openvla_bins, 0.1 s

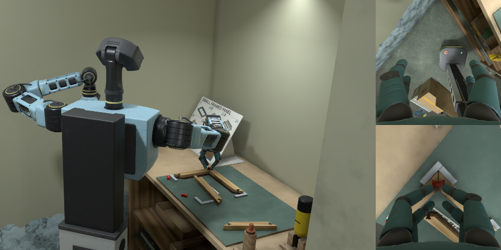R 106 196 2118, -6 95 30, 95 14 -26, 15, tips 19 -16 131, 19 15 131, -19 15 131, -19 -15 131. L -430 1 1905, -6 95 30, 96 13 -23, 112, tips 19 66 131, 19 -66 131, -19 -66 131, -19 66 131. Base. Camera 886, 6 -95 -30

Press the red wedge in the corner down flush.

128 128 128 128 128 128 18 128 128 128 128 127 128 128 128 128 128 129 128 128 128 128 128 128 128 255 128 128 128 128 128 128 128 128 128 128 128 128 128 128 128
